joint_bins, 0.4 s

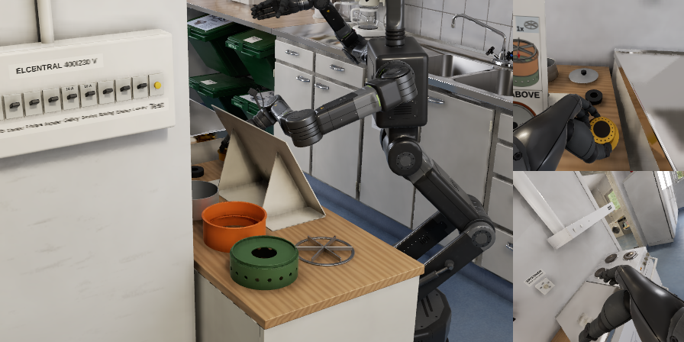R joints 31 76 19 121 -103 65 -84, 451 -348 1262, 60 73 -33, 78 -62 5, 96, tips 15 -12 123, 21 106 124, 4 106 125, -13 107 122, -28 104 102. L joints 74 22 -89 100 19 -88 146, 572 35 866, 49 -39 -78, -62 -78 0, 32, tips 15 -13 124, 15 -76 126, 6 -44 68, -10 -40 60, -21 -40 54. Torso joints 264. Base. Camera 416 2568 1782, 2 -93 -37, -100 -3 1

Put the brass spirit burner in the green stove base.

128 128 128 128 128 128 128 255 128 128 128 128 128 128 128 128 128 128 128 128 128 128 128 156 124 152 139 159 93 116 45 128 128 128 128 128 128 128 128 126 128 128 127 127 127 126 128 128 128 128
